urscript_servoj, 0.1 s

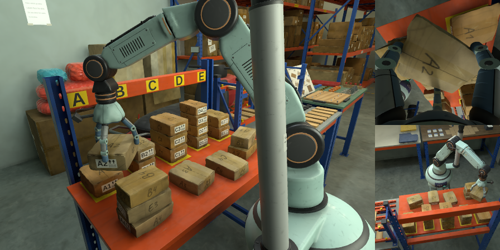R joints -37 21 87 -6 64 85, 408 309 220, -1 0 -100, 71 -71 0, 136, tips 0 -78 148, 67 39 147, -64 36 147. Torso joints 239. Base. Camera -238 573 545, 68 -63 -37, -68 -73 -2
servoj([-0.6514, 0.3728, 1.5267, -0.1075, 1.1213, 1.4791])
rq_move(10)
set_thumb([0.000, -0.078, 0.148])
set_index([0.067, 0.039, 0.147])
set_middle([-0.064, 0.036, 0.147])
set_torso([0.239])
set_base([0.000, 0.000, 0.0000])

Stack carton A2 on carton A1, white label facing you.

servoj([-0.5949, 0.5096, 1.3415, -0.1075, 1.1583, 1.0783])
rq_move(37)
set_thumb([0.000, -0.070, 0.150])
set_index([0.055, 0.032, 0.151])
set_middle([-0.052, 0.030, 0.150])
